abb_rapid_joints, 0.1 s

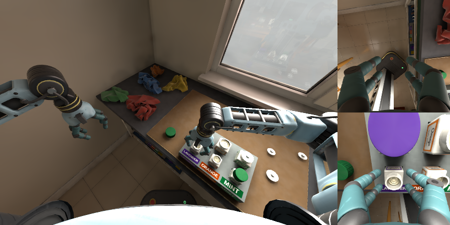R joints 75 50 -90 131 -105 87 30, 338 -132 83, 0 0 -100, -62 -78 0, 50, tips 19 -33 130, 19 33 131, -19 33 131, -19 -33 131. L joints 81 81 -73 130 -86 97 1, 364 296 193, 0 0 -100, 68 -73 1, 51, tips 19 34 131, 19 -34 131, -19 -34 131, -19 34 131. Torso joints 639. Base. Head 0 51. Camera 129 0 584, 63 0 -78, 0 -100 0
T_ROB_R: MoveAbsJ [74.9,50.0,-90.4,130.5,-105.2,87.3,29.6], vmax, fine, tool0;
T_ROB_R: g_MoveTo 50.5;
T_ROB_R: Set_thumb [18.6,-33.2,130.4];
T_ROB_R: Set_index [18.6,33.5,131.0];
T_ROB_R: Set_middle [-18.6,33.0,130.9];
T_ROB_R: Set_ring [-18.6,-33.2,131.0];
T_ROB_L: MoveAbsJ [80.7,81.2,-72.7,129.5,-86.2,96.7,1.1], vmax, fine, tool0;
T_ROB_L: g_MoveTo 51.4;
T_ROB_L: Set_thumb [18.6,33.5,131.0];
T_ROB_L: Set_index [18.6,-34.1,131.3];
T_ROB_L: Set_middle [-18.6,-33.9,131.4];
T_ROB_L: Set_ring [-18.6,33.8,131.1];
Set_torso [639.2];
Set_base [0.0,0.0,0.0];
Set_head [-0.1,50.9];

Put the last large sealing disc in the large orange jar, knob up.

T_ROB_R: MoveAbsJ [77.1,50.5,-87.9,132.0,-101.7,89.7,30.0], vmax, fine, tool0;
T_ROB_R: g_MoveTo 52.9;
T_ROB_R: Set_thumb [18.6,-34.2,131.4];
T_ROB_R: Set_index [18.6,34.7,131.0];
T_ROB_R: Set_middle [-18.6,35.2,130.9];
T_ROB_R: Set_ring [-18.6,-34.3,131.0];
T_ROB_L: g_MoveTo 51.5;
T_ROB_L: Set_thumb [19.1,33.4,130.8];
T_ROB_L: Set_index [18.6,-34.0,131.4];
T_ROB_L: Set_middle [-18.6,-33.8,131.5];
T_ROB_L: Set_ring [-18.6,33.7,131.2];
